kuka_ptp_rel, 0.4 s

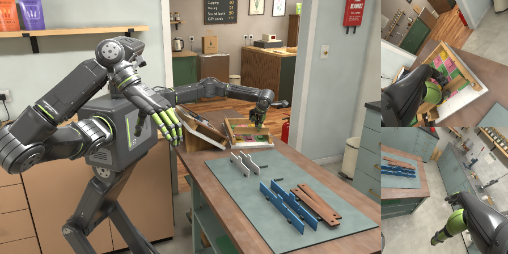R joints 141 69 -88 114 -79 101 -133, 361 -298 396, 0 0 -100, 100 0 0, 96, tips 15 -12 123, 21 106 124, 4 106 125, -13 107 122, -28 104 102. L joints 94 65 -100 68 63 -106 111, 441 592 98, -11 -5 -99, 38 -92 1, 6, tips 16 -34 125, 24 -56 125, 8 -55 125, -10 -43 56, -22 -42 51. Torso joints 453. Base. Camera 724 -896 687, -39 85 -36, 91 40 -3

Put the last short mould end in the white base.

L: PTP_REL {A1 -0.78, A2 -0.08, A3 0.23, A4 0.10, A5 0.11, A6 0.69, A7 1.30}
L: GRIP(0.0)
